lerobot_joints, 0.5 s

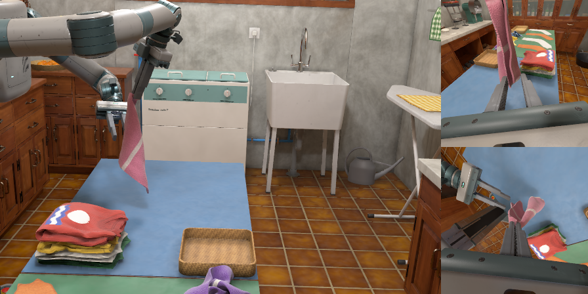R joints 96 27 -86 98 -63 98 -150, 515 -76 1161, -36 8 -93, 64 -71 -30, 3. L joints 37 48 -69 134 -141 31 19, 448 -6 1005, 31 -87 -39, -92 -37 10, 32. Torso joints 810. Base. Camera 774 -1605 1476, 0 96 -30, 100 1 3
{"right_j1.pos": 95.8, "right_j2.pos": 26.8, "right_j3.pos": -86.2, "right_j4.pos": 97.9, "right_j5.pos": -62.7, "right_j6.pos": 97.5, "right_j7.pos": -149.8, "right_grip.pos": 2, "left_j1.pos": 36.8, "left_j2.pos": 48.3, "left_j3.pos": -69.0, "left_j4.pos": 134.4, "left_j5.pos": -140.5, "left_j6.pos": 31.2, "left_j7.pos": 18.8, "left_grip.pos": 25, "t1.pos": 810.4, "forward.pos": 0.0, "left.pos": 0.0, "turn_left.pos": 0.0}

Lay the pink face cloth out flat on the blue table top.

{"right_j1.pos": 95.8, "right_j2.pos": 26.8, "right_j3.pos": -86.2, "right_j4.pos": 97.9, "right_j5.pos": -62.7, "right_j6.pos": 97.6, "right_j7.pos": -149.9, "right_grip.pos": 0, "left_j1.pos": 35.4, "left_j2.pos": 45.6, "left_j3.pos": -68.4, "left_j4.pos": 134.1, "left_j5.pos": -142.8, "left_j6.pos": 33.2, "left_j7.pos": 19.5, "left_grip.pos": 25, "t1.pos": 810.4, "forward.pos": 0.0, "left.pos": 0.0, "turn_left.pos": 0.0}
